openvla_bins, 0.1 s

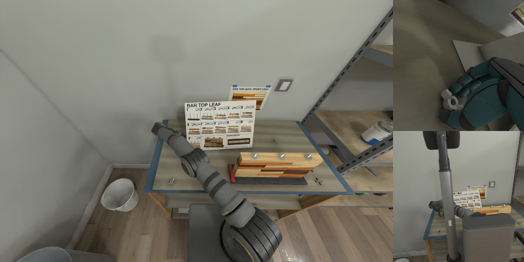R -123 65 881, 0 68 73, 79 -45 42, 28, tips 13 21 104, 18 60 105, 3 63 105. Base. Head 0 47. Camera 713, 0 -68 -73

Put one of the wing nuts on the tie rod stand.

128 128 128 128 128 128 106 128 125 129 128 129 128 128 128 128 128 128 128 128 128
